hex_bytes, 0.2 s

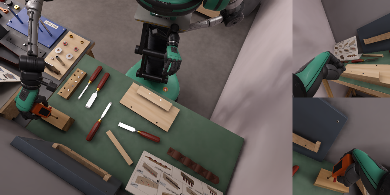R -403 698 175, 3 99 -14, -58 -10 -81, 35, tips 6 16 123, 20 65 126, 5 68 126, -14 61 122, -28 61 109. L 125 788 411, -25 69 -68, -21 64 74, 0, tips 13 -49 121, 22 -49 125, 3 -49 124, -13 -51 122, -28 -53 110. Base. Camera 1732, 3 94 33, 100 -4 0

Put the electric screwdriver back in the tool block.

8047F982F800800800C88800800800800800800800800800800800800800800800800800800800800800FFF800800800800800800800800800800800800800800800800800800
